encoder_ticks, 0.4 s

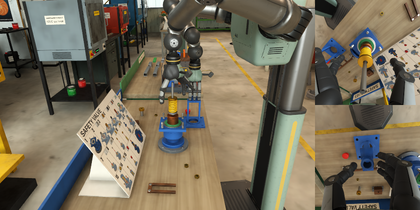R joints 103 26 -125 139 -61 -13 116, 310 -132 950, 0 0 -100, 17 99 0, 50, tips 0 -35 145, 23 32 147, 0 33 147, -23 32 147. L joints 114 23 -117 116 -65 12 36, 452 86 1041, 0 -1 -100, 82 58 0, 114, tips 0 67 145, 23 -102 129, 0 -65 147, -23 -103 129. Torso joints 826. Base. Camera 586 1058 1434, -6 -91 -40, -100 8 -4
3223,2343,629,3626,1350,1904,3363,50,0,-35,145,23,32,147,0,33,147,-23,32,147,3341,2305,716,3367,1313,2184,2460,114,0,67,145,23,-102,129,0,-65,147,-23,-103,129,826,0,0,2048

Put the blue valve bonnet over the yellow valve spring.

3180,2335,608,3597,1363,1861,3340,36,0,-28,145,23,24,147,0,25,147,-23,24,147,3355,2400,672,3424,1320,2155,2410,88,0,56,145,23,-103,129,0,-48,147,-23,-102,129,827,0,0,2048
